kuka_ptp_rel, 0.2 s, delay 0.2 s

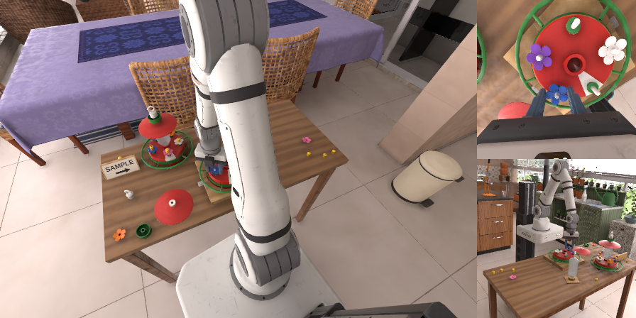R joints 7 23 134 1 23 35, 428 -44 89, 0 0 -100, -68 -74 0, 39. Torso joints 476. Base. Head -31 52. Camera -11 111 740, 53 -32 -79, -51 -86 0

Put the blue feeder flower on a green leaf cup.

PTP_REL {A1 -0.01, A2 -0.06, A3 0.01, A4 -0.05, A5 0.07, A6 0.06}
GRIP(29.3)
